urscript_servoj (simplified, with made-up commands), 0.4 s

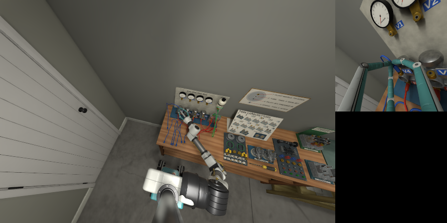R joints 21 24 -51 85 -25 -4 -148, 685 50 162, 75 63 -17, 15 -42 -90, 0, tips 0 -5 199, 10 4 200, -4 1 200. Torso joints 534. Base. Camera 37 11 1183, 49 13 -86, 25 -97 0
servoj([0.3674, 0.4177, -0.8914, 1.4914, -0.4352, -0.0634, -2.5794])
rq_move(255)
set_thumb([0.000, -0.005, 0.199])
set_index([0.010, 0.004, 0.200])
set_middle([-0.004, 0.001, 0.200])
set_torso([0.534])
set_base([0.000, 0.000, 0.0000])

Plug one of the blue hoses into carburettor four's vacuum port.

servoj([0.3615, 0.4127, -0.8870, 1.4730, -0.4357, -0.0540, -2.5829])
rq_move(191)
set_thumb([0.000, 0.021, 0.187])
set_index([-0.026, -0.015, 0.181])
set_middle([0.030, -0.017, 0.180])
set_base([0.000, 0.000, -0.0001])
